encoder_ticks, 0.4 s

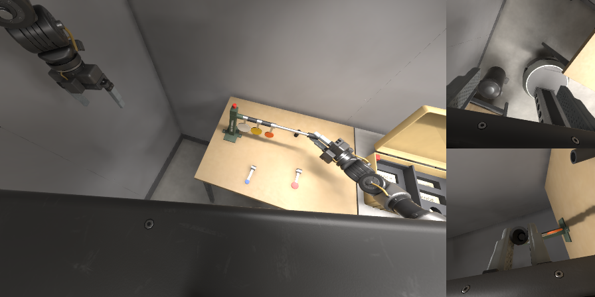R joints 5 53 -37 80 5 36 -40, 533 -377 165, 77 64 -5, -8 2 -100, 21. L joints -40 135 27 113 -56 21 146, 465 416 389, 0 0 -100, 0 -100 0, 110. Torso joints 919. Camera 115 5 776, 47 3 -88, 7 -100 0
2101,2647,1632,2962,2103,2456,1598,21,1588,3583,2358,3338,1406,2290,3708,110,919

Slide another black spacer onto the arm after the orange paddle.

2124,2614,1611,2998,2094,2390,1572,0,1588,3583,2358,3338,1406,2290,3708,110,919
